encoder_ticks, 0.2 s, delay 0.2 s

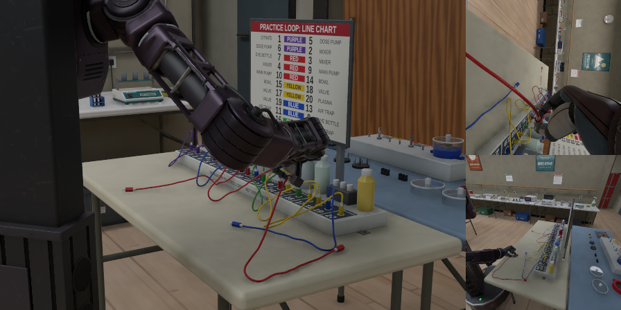R joints -40 43 32 106 106 -44 -125, 344 -386 173, 72 -16 -67, 30 95 9, 1, tips 11 29 104, 17 47 105, 5 38 53, -9 36 47, -18 35 43. Torso joints 747. Base. Camera -969 -651 526, 93 28 -22, 29 -96 0
1587,2532,2408,3257,3259,1546,624,1,11,29,104,17,47,105,5,38,53,-9,36,47,-18,35,43,747,0,0,2048

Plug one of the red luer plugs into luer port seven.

1557,2529,2435,3301,3251,1549,653,0,15,36,101,15,39,102,5,37,54,-9,36,46,-18,34,43,747,0,0,2048
